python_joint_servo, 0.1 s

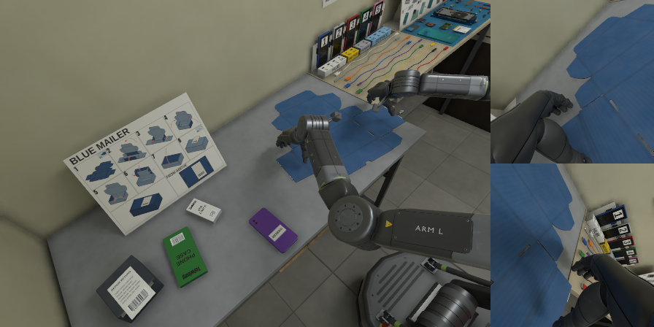R joints 46 27 -53 82 8 -86 42, 566 -259 842, -8 -40 -91, 98 -18 -1, 90, tips 15 -5 125, 21 100 125, 4 99 125, -12 100 122, -28 99 105. L joints 55 19 -56 63 36 -59 27, 636 133 842, -3 1 -100, -98 17 3, 90, tips 15 5 124, 21 -99 126, 4 -99 125, -12 -100 122, -28 -99 105. Torso joints 340. Base. Camera 177 598 1575, 57 -31 -76, -62 -78 -14
right.servo_j([0.800, 0.473, -0.926, 1.432, 0.137, -1.502, 0.728])
right.gripper.move(0.090)
right.move_thumb(0.015, -0.005, 0.125)
right.move_index(0.021, 0.100, 0.125)
right.move_middle(0.004, 0.099, 0.125)
right.move_ring(-0.012, 0.100, 0.122)
right.move_little(-0.028, 0.099, 0.105)
left.servo_j([0.966, 0.340, -0.972, 1.099, 0.633, -1.026, 0.469])
left.gripper.move(0.090)
left.move_thumb(0.015, 0.005, 0.124)
left.move_index(0.021, -0.099, 0.126)
left.move_middle(0.004, -0.099, 0.125)
left.move_ring(-0.012, -0.100, 0.122)
left.move_little(-0.028, -0.099, 0.105)
torso.move(0.340)
base.move(0.000, 0.000, 0.000)

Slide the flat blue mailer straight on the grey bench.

right.servo_j([0.780, 0.439, -0.942, 1.372, 0.102, -1.455, 0.753])
right.move_thumb(0.015, -0.006, 0.124)
right.move_little(-0.028, 0.100, 0.105)
left.servo_j([0.940, 0.335, -0.971, 1.045, 0.631, -0.962, 0.442])
left.move_thumb(0.015, 0.006, 0.124)
left.move_index(0.021, -0.099, 0.125)
left.move_middle(0.004, -0.100, 0.125)
left.move_little(-0.028, -0.100, 0.105)
